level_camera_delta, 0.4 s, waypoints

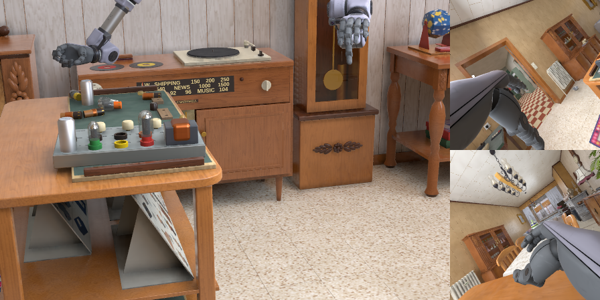R -551 405 2305, -5 20 -98, -94 -35 -2, 47, tips 15 16 124, 23 77 125, 5 78 125, -11 40 66, -27 38 60. L 332 323 1868, -13 80 -58, 27 59 76, 96, tips 15 12 123, 26 -105 124, 5 -106 125, -16 -106 122, -40 -102 103. Base. Camera 573, -1 31 95, 100 2 0

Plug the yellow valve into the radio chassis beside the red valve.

R501543542555485520501t500500500i500500500m500500500r500500501l500500501 L500500500500500500500 B500500500
